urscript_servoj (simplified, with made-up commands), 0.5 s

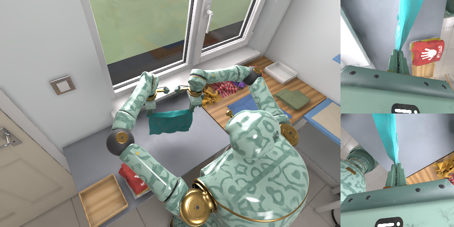R joints 115 24 -87 100 -114 119 152, 459 -68 305, -1 0 -100, 91 -42 0, 2. L joints 120 25 -100 80 -109 114 83, 550 131 303, -1 1 -100, -91 41 1, 2. Torso joints 276. Base. Camera 32 397 1049, 49 -37 -79, -56 -83 5
right: servoj([2.0151, 0.4115, -1.5260, 1.7418, -1.9960, 2.0699, 2.6502])
right: rq_move(250)
left: servoj([2.0993, 0.4309, -1.7423, 1.4022, -1.9056, 1.9845, 1.4417])
left: rq_move(250)
set_torso([0.276])
set_base([0.000, 0.000, 0.0000])

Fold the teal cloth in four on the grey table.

right: servoj([1.8742, 0.3830, -1.4051, 1.9065, -2.0714, 2.1112, 3.0150])
right: rq_move(255)
left: servoj([2.0782, 0.4578, -1.7706, 1.4789, -1.8994, 1.9659, 1.3049])
left: rq_move(245)
set_base([0.000, 0.000, -0.0001])
